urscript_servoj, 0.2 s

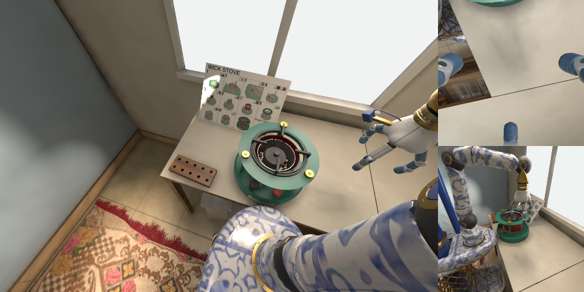R joints 36 -2 8 104 1 77 18, 390 -163 1110, 0 0 -100, 70 -72 0, 108, tips 0 -62 146, 54 31 146, -54 30 146. Torso joints 499. Base. Camera 35 174 1514, 53 18 -83, 32 -95 -1
servoj([0.6331, -0.0413, 0.1410, 1.8188, 0.0106, 1.3484, 0.3078])
rq_move(62)
set_thumb([0.000, -0.062, 0.146])
set_index([0.054, 0.031, 0.146])
set_middle([-0.054, 0.030, 0.146])
set_torso([0.499])
set_base([0.000, 0.000, 0.0000])

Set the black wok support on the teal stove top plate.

halt
